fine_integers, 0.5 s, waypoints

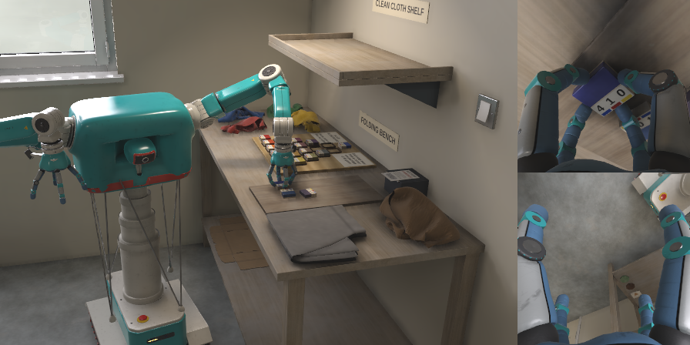R 419 -317 956, 0 1 -100, 0 100 1, 126, tips 0 -73 123, 72 0 123, 0 72 123, -72 0 123. L 393 452 831, 1 0 -100, 20 98 0, 43, tips 0 28 123, 28 0 123, 0 -28 123, -28 0 123. Base. Camera 1997 -448 1623, -83 41 -38, 44 90 1
41918,-31730,95614,7,31391,158,12610,0,-7257,12321,7239,0,12327,0,7238,12328,-7238,0,12328,39265,45198,83145,3104,31207,23,4262,0,2799,12268,2813,0,12305,0,-2803,12308,-2764,0,12292,0,0,0

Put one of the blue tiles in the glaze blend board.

41836,-31736,95655,-10,31424,0,12610,0,-7255,12322,7236,0,12329,0,7236,12329,-7236,0,12329,38755,45810,86299,3103,31200,27,2762,0,1730,11889,1250,0,11729,0,-1243,11734,-1193,0,11719,-6,-1,0
